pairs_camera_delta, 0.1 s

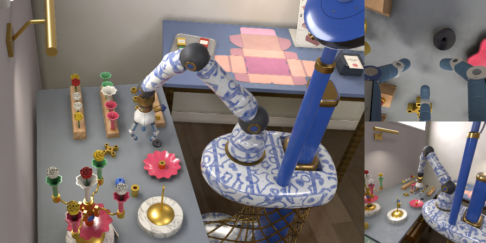R -164 56 2044, -10 73 68, 5 68 -73, 56, tips 0 -36 146, 31 18 146, -31 18 146. Base. Camera 1489, 10 -73 -68

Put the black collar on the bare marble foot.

position x=+28 y=+3 z=+0 rotation rx=+0.0 ry=+0.1 rz=-0.1 grip=+1 index index_x=+0 index_y=+0 index_z=+0 middle middle_x=+0 middle_y=+0 middle_z=+0 | base forward=+0 left=+0 turn_left=+0.0
